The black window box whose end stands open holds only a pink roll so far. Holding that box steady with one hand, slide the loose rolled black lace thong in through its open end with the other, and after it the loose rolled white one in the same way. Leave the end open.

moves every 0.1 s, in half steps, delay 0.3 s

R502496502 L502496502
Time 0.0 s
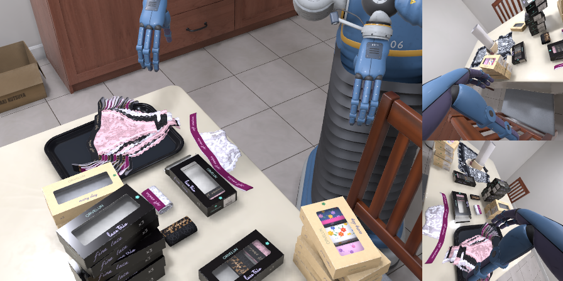C543 R461685541500600500476500403116t515473639i523611642m506611642r489611637e489616684 L580685483500600500524500597116t515527639i523389642m506389642r490388637e700634457

hold
Rr500488501
Rr499450491
Ri501500500r500428464
Rr502439437
Rr502471445
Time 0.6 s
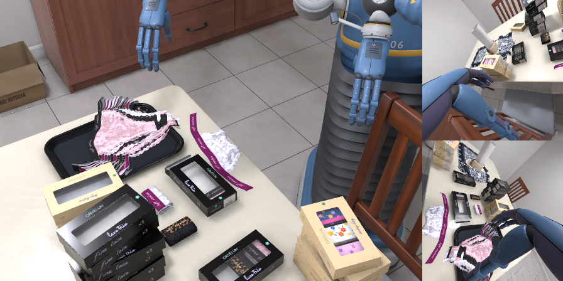C543 R461685541500600500476500403116t515473639i523611642m506611642r489609638e489616684 L580685484500600500524500597116t515527639i523389642m506389642r490388637e700634457

hold
hold
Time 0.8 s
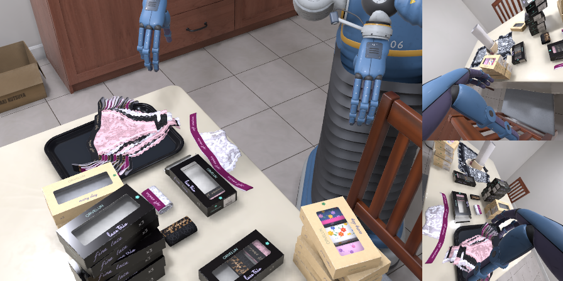C543 R461685541500600500476500403116t515473639i523611642m506611642r489560626e489616684 L580685484500600500524500597116t515527639i523389642m506389642r490388637e700634457

R504496498500502500500r500500498 L502498502
R506500482500512500500t500503501i500496500m500496500 L492498502500504500500
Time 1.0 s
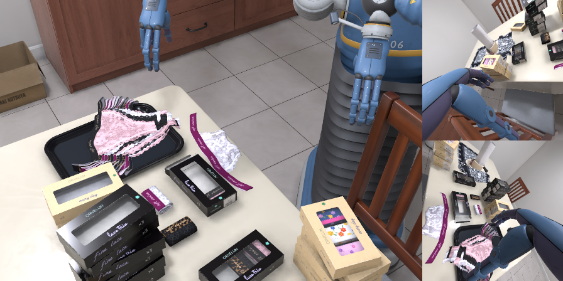C543 R461685541500600500476500403116t515473639i524611642m506611642r490532579e489616684 L580685484500600500524500597116t515527639i523389642m506389642r490388637e700634457

R509504462500524500500t500507502i500493500m500493500 L480500500502508500500
R511510438500538500500t500509502i500490500m500490500e477454424 L468502498502512500500
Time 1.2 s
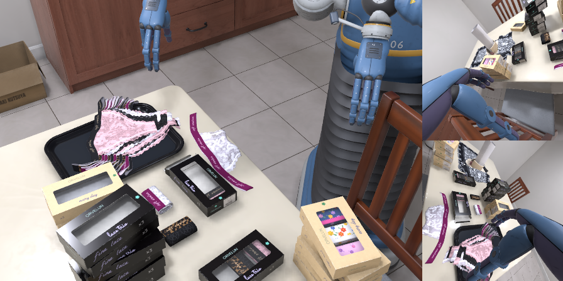C543 R461685541500600500476500403116t515473639i524611642m506611642r491531572e489616684 L580685484500600500524500597116t515527639i523389642m506389642r490388637e700634457

R515516420500548500500t500511502i500490500m500489500e445488409 L458504499504516500500
R515520406500556500500t500510503i500490500m500489500e414528395 L444504501504520500500
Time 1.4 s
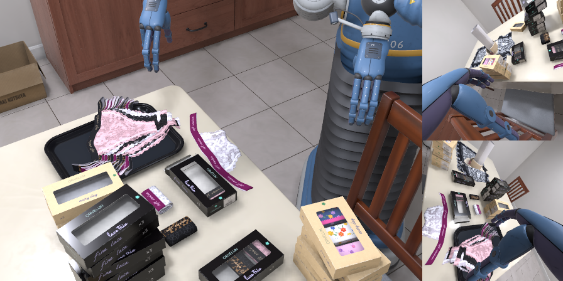C543 R461686540501600500473500404116t515473639i524610642m506610642r491531571e489614682 L579685484500600500525500597116t515527639i523389642m506389642r490388637e699634457

R515520400500560500500t500509501i500495500m500495500e392562380 L434504501504524500500
R513516412498554500500t500507500i500495500m500495500e398576388 L442504501504522500500
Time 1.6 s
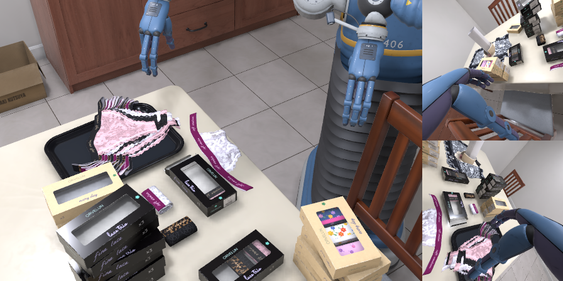C543 R462687534501600501460501408110t515478640i524603642m506604642r491531571e488608675 L576685483501600501529499596116t515527639i523389642m506389642r490388637e697635456

R511510434498542502500t500504499i500499500m500499500e421570407 L458502501504516500500
R513506448498534502500t500509502i499495500m500495500r500501497e437564417 L468502502504512500500
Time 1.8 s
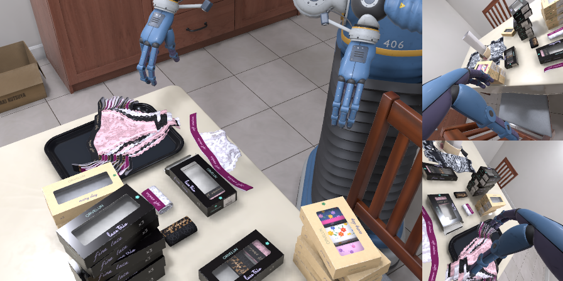C543 R464689524501600501443502418096t515485642i524597642m506597642r491531571e480610664 L570686483501600503536497593116t515527639i523389642m506389642r490388637e693637456

R515506452500532500500t500497499i500498500m500498500r501500500e449552413 L470502502502512502500
R511510452500532500500t500502501i500498500m500497500r501500500e469518414 L468506500502512502500
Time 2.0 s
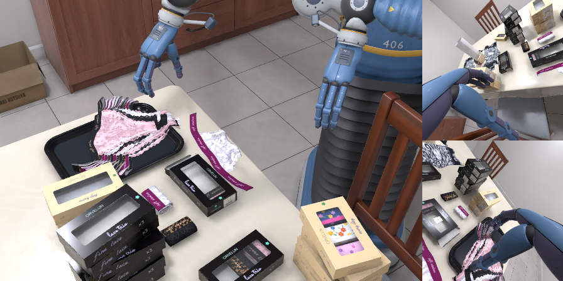C543 R465692514502600501427502431087t515492643i524594642m506594642r491531571e469617652 L563687483502600504544495590116t515527639i523389642m506389642r490388637e688638455

R509516452500530500500t500511501i500493500m500493499r500500498 L470512500502512500500
R509516452500530500500t500500498i500501500m500501500r499500500 L470510500504512500500
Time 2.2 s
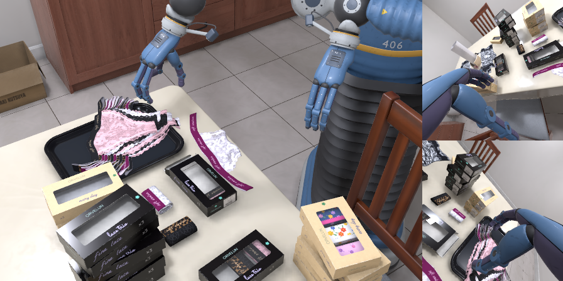C543 R465693508501600501419501441084t515493644i524592642m506592642r491531570e463624644 L559688483503600506548493588116t515527639i523389642m506389642r490388637e685640455

R511516452500530500500i500502500r500500501 L470510502504514500500
R511522446498532500500 L466516499502514500500
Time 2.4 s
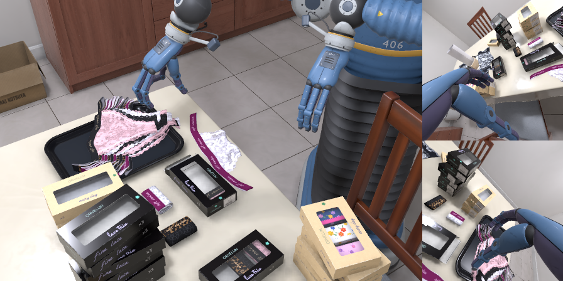C543 R466694503501600501413502451083t515492643i524591642m506590642r492531570e459626635 L555689483503600506552493585116t515527639i523389642m506389642r490388637e683641455

R511530438498536500500m500501500 L460524497502514500500
R511538432500542500500 L456528497502514500500e460524499
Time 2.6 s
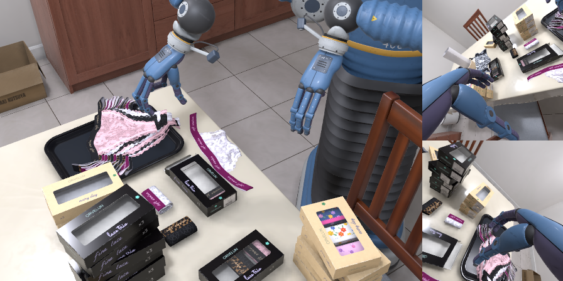C543 R467697498502600501408502461072t515499645i523587642m506587642r491532569e460621626 L552690483504600507556492583116t515527639i523389642m506389642r490388637e680643455

R513544424500546498500 L452538497502514500500
R515548418498550498500 L450542495502514500500
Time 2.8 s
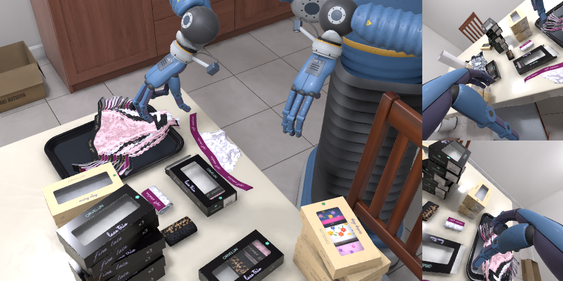C543 R468699492502600501404502472083t515493642i524591642m506591642r492531570e462615616 L548692483505600508560491580116t515527639i523389642m506389642r490388637e677645454

R515558414498552500500 L450554497504514500500
R513556412498554500500 L452552495502512500500
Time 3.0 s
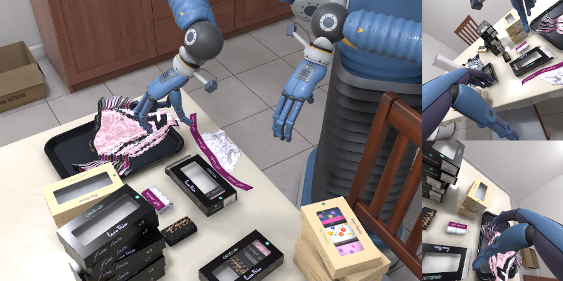C543 R469704485502600501401502487084t515492641i524591642m506591642r492532570e465609603 L543696483506599509564489576116t515527639i523389642m506389642r490388637e673648454

R515554414498554500500 L456554495502512500500
R515554418500552500500e534550364 L458554495502512500500e460540503
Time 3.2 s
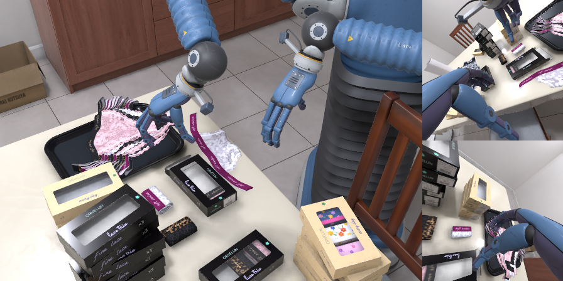C543 R470709476503600500400503506084t515492641i524591642m506591642r492532570e469606587 L538700482507599510568489573116t515527639i523389642m506389642r490388637e669651454

R515554426500544500500e510580388 L460554497502514500500
R513556436498536500500e489598414 L458550495502512500500
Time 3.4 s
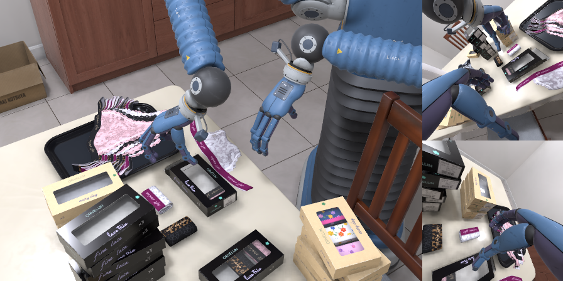C543 R471716466503600499403503525084t515492641i524591642m506591642r492532570e474606570 L532706482507599511571487569116t515527639i523389642m506389642r490388637e664656454

R511552442498530500500e485600428 L462542497502510500500
R511554450498526500500e495590432 L472536498500508500500
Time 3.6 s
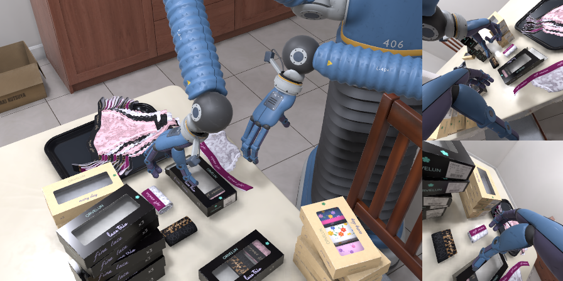C543 R472722457503600499410503544084t515492641i524591642m506591642r492532570e478610556 L528713481508599511574486566116t515527639i523389642m506389642r490388637e660659455

R511548460498522500500e509564440 L482526500500508500500
R508534468498516500500e517540450 L488516498
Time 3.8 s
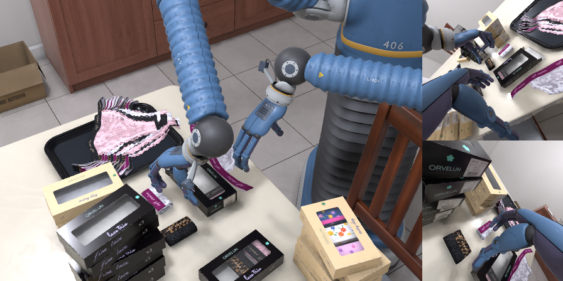C543 R474728450502600499417503556084t515492641i524591642m506591642r492532570e477620548 L523719480509599512577485562116t515527639i523389642m506389642r490388637e657663455

R506516482498508500500e510526468 L496506500
hold
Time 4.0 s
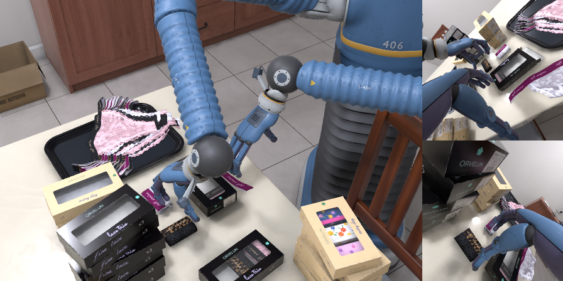C543 R474735444503600498423503564084t515492641i524591642m506591642r492532570e476629541 L519723480510599512579485559116t515527639i523389642m506389642r490388637e654666456

R502498502500500500500
hold
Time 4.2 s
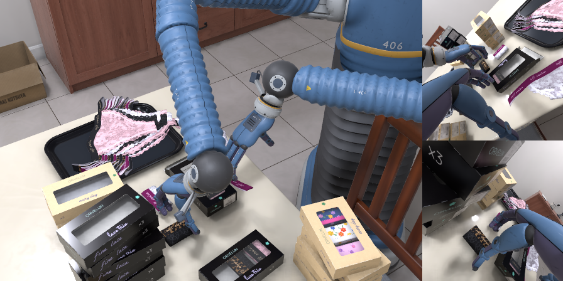C543 R475740440503600498428503569084t515492641i524591642m506591642r492532570e478633535 L518725479511599512580484558116t515527639i523389642m506389642r490388637e652667456

R502496502
hold
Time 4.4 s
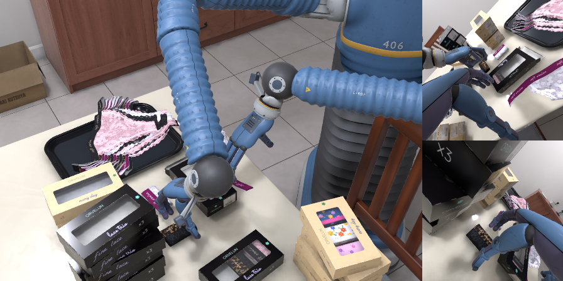C543 R475740440503600497428504569084t515492641i524591642m506591642r492532570e478633535 L518726479511599512580484558116t515527639i523389642m506389642r490388637e652667456

hold
R502490504 L504492502
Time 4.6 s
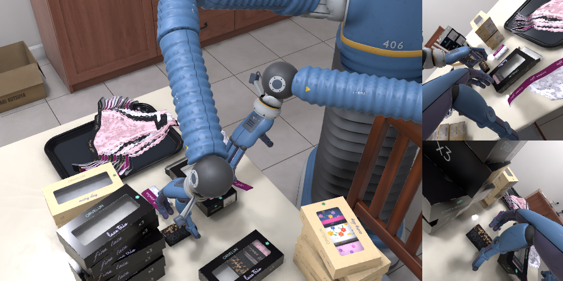C543 R475740440503600498428504569084t515492641i524591642m506591642r492532570e478633535 L518726480511599512580485558116t515527639i523389642m506389642r490388637e652668456

hold
R504492502
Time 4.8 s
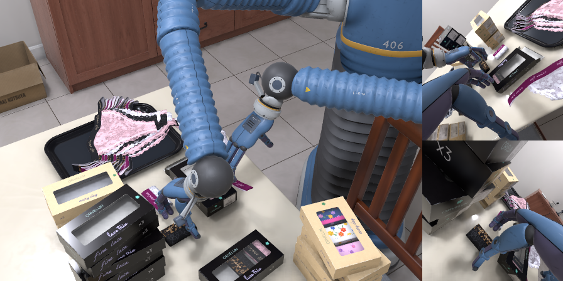C543 R475740440503600498428504569084t515492641i524591642m506591642r492532570e478633535 L518726479511599512580484558116t515527639i523389642m506389642r490388637e652668456

hold
hold
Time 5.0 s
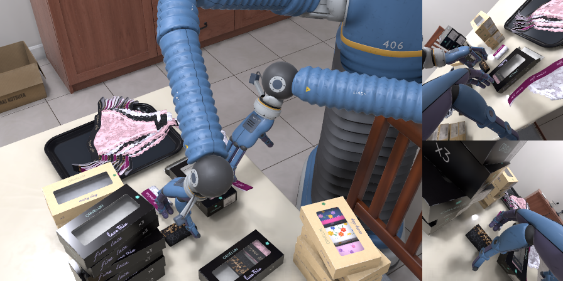C543 R475740440503600498428504569084t515492641i524591642m506591642r492532570e478633535 L518725479511599512580485558116t515527639i523389642m506389642r490388637e652668456

L502496502
Le496494502
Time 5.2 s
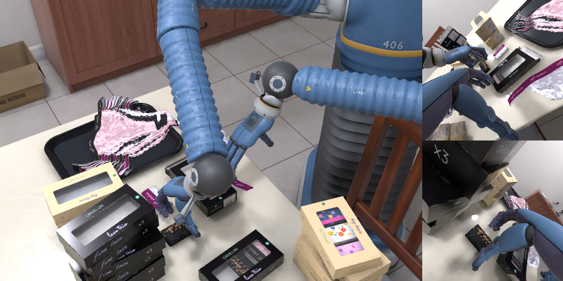C543 R475739440503600498428504569084t515492641i524591642m506591642r492532570e478633536 L518725480511599512580485558116t515527639i523389642m506389642r490388637e652667456

Le494468506
Le496452508
Le492454510
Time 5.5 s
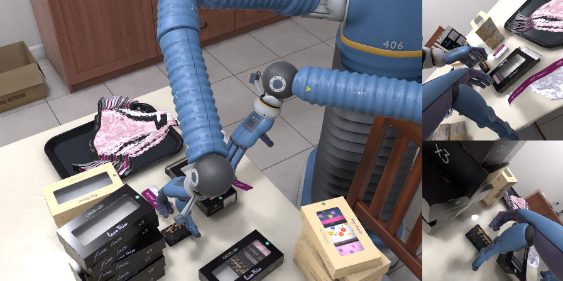C543 R475739440503600498428504569084t515492641i524591642m506591642r492532570e478633535 L518725480511599512580484558116t515527639i523389642m506389642r490388637e652667456

hold
hold
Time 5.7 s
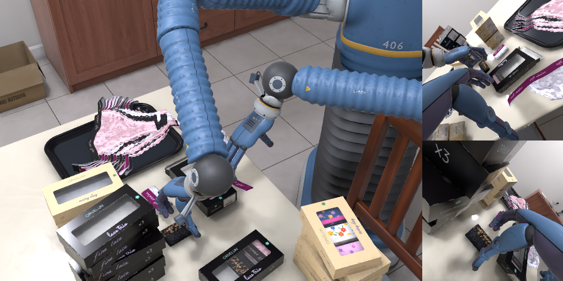C543 R476740440503600498428503569084t515492641i524591642m506591642r492532570e478633536 L518726480511599512580484558116t515527639i523389642m506389642r490388637e652664457

hold
hold
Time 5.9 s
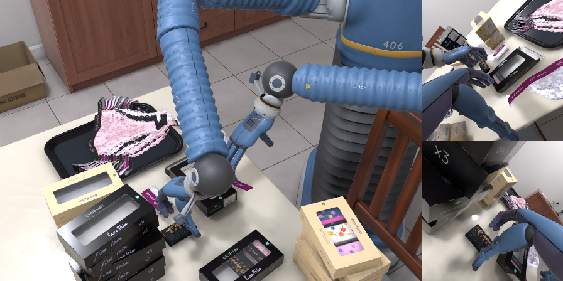C543 R476740440503600498428503569084t515492641i524591642m506591642r492532570e478633536 L518726480511599512580484558116t515527639i523389642m506389642r490388637e652658458

hold
R494518508500498500500t500501500i500498500m500498500 L502512504
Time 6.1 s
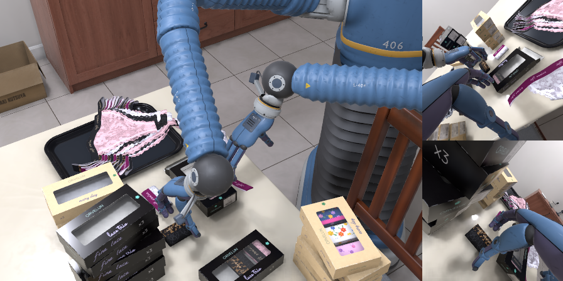C543 R475739440503600498428504569084t515492641i524591642m506591642r492532570e478633536 L518725480511599512580484558116t515527639i523389642m506389642r490388637e652657458

R486538514t500504501i500495500m500495500 L502530504e492544496
R490544512500498500500t500508501i500492500m500492500 L502538504e496566492
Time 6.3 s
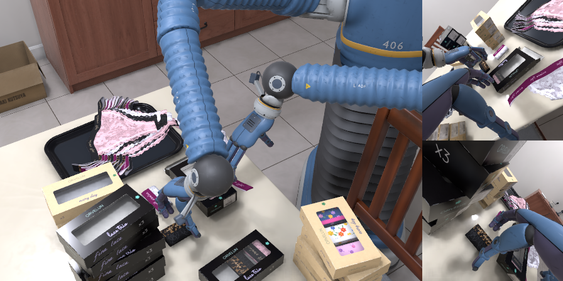C543 R476739440503600498428504569084t515492641i524591642m506591642r492532570e478633535 L518725480511599512580484558116t515527639i523389642m506389642r490388637e652657458

R498528502t500510502i500490500m500490500 L502534502e496558494
R502514502t500510501i500489500m500489500 L504532502
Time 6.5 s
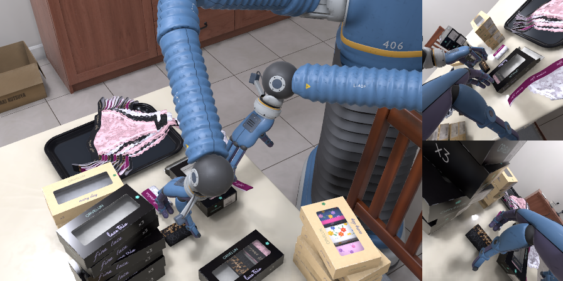C543 R475741440503600498428504569083t515492641i524591642m506591642r492532570e477633536 L518726480511599512580485558116t515527639i523389642m506389642r490388637e652658458

R502502502t500510501i500489500m500489500 L504530502
Rt500510501i500489500m500489500 L502522502
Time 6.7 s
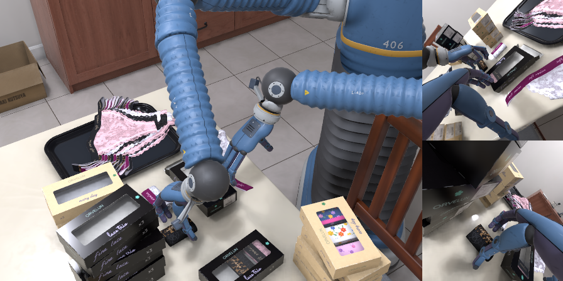C543 R473746442503600498427504569075t515496642i524586642m506586642r492532570e476636535 L518731480511599512580484558116t515527639i523389642m506389642r490388637e652664457

Rt500510501i500489500m500489500 L502514502
Rt500511501i500489500m500489500 L502506502
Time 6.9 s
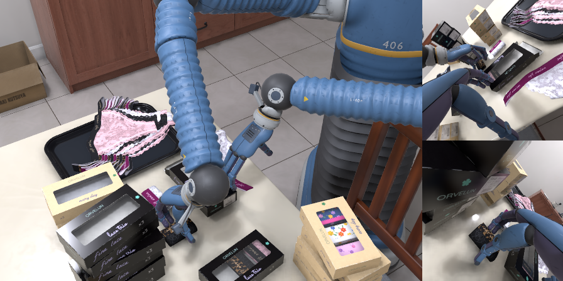C543 R473749442503600498427503568062t515503643i524579642m506579642r492532570e476637535 L518735480511599512580484558116t515527639i523389642m506389642r490388637e652668456

R502494500t500512500i500489500m500489500
R502474500t500511500i500494500m500495500
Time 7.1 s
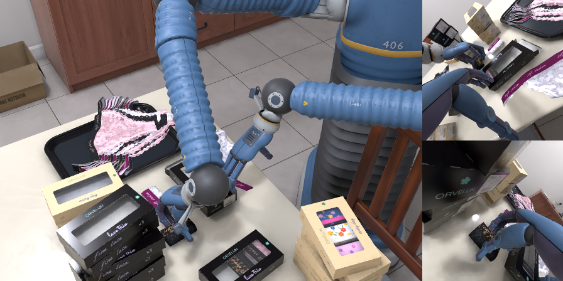C543 R473749442503600498427504568048t515509644i524572642m506572642r492532570e476637535 L518738480511599512580485558116t515527639i523389642m506389642r490388637e652670456

R502452502t500504500i500494500m500495500
R500430512t500505500 Lm500499501
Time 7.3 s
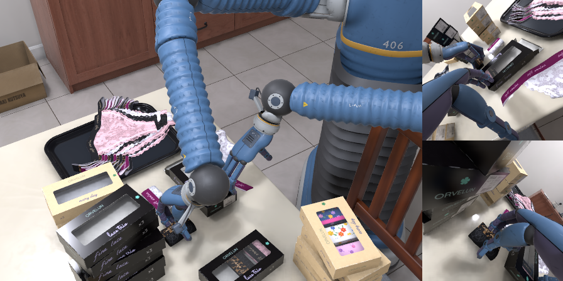C543 R473749442503600498427504568036t515515644i524566643m506565642r492532570e476637535 L518738480510599511580485558116t515527639i523389642m506389642r490388637e652670456

R498422522i499497499m500497499r500500499
R496432526t500506500i499497498m500497498r500500497
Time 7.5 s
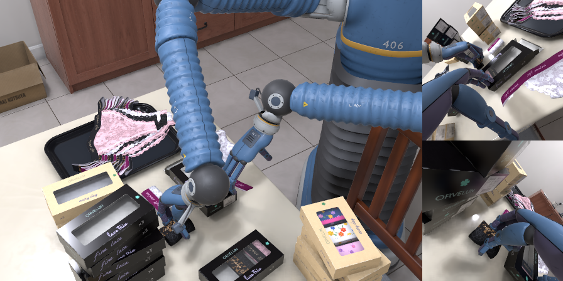C543 R473747442503600498427504568025t515521644i524561643m506561643r492532570e476636535 L518738480510599511580486558116t515527639i523389642m506390641r490388637e652670456

R498452526r500500496 Lm500499501
R498476516i500497499r500500496
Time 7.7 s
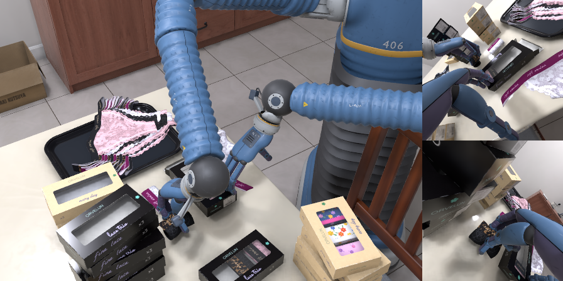C543 R473741442503600498427504568023t515521644i524559643m506559643r492532570e476633538 L518738480510599511580486558116t515527639i523389642m506390641r490388637e652670456

R500490506r500501497
R502496502 Lm501499501
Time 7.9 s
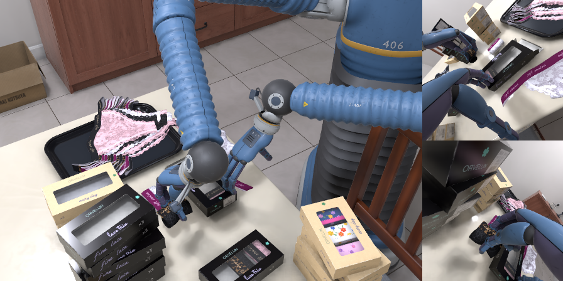C543 R473733445503600497427504568020t515523644i523558642m506558642r492532569e475629542 L518738480510599511580486558116t515527639i523389642m506389642r490388637e652670456

Rm500498500r499501498
R502494506 Lm501498501
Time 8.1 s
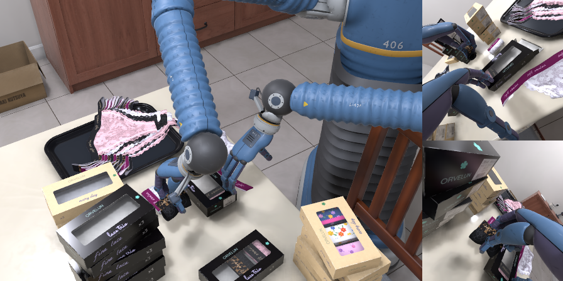C543 R472731447503600497427504568018t515524644i523557642m506558642r492532566e474627544 L518738480510599511580486558116t515527639i523389642m506389642r490388637e652670456

R494496520498500500500
R483496538496502498500t500504500m500498499
